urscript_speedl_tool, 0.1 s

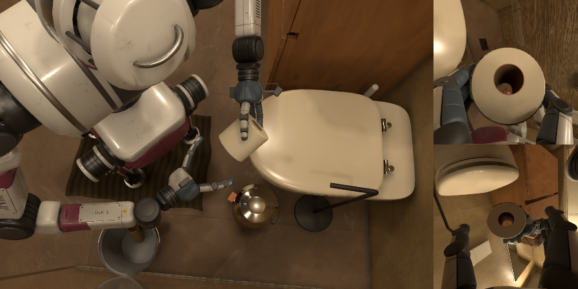R -9 959 226, 73 21 64, -64 -10 76, 126, tips 0 -75 145, 23 74 147, 0 74 147, -23 74 147. L 95 924 307, 2 40 -92, -29 -87 -39, 90, tips 0 58 146, 23 -48 147, 0 -50 147, -23 -51 147. Camera 1524, 0 96 28, 100 0 0

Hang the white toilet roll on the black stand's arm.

speedl(in_tool([-0.069, 0.004, 0.003, 0.04, -0.30, 0.05]), a=5) # right
rq_move(0) # right
set_thumb([0.000, 0.000, 0.000]) # right
set_index([0.000, 0.000, 0.000]) # right
set_middle([0.000, 0.000, 0.000]) # right
set_ring([0.000, 0.000, 0.000]) # right
speedl(in_tool([0.000, 0.000, 0.000, 0.00, 0.00, 0.00]), a=5) # left
rq_move(102) # left
set_thumb([0.000, 0.000, 0.000]) # left
set_index([0.000, 0.000, 0.000]) # left
set_middle([0.000, 0.000, 0.000]) # left
set_ring([0.000, 0.000, 0.000]) # left
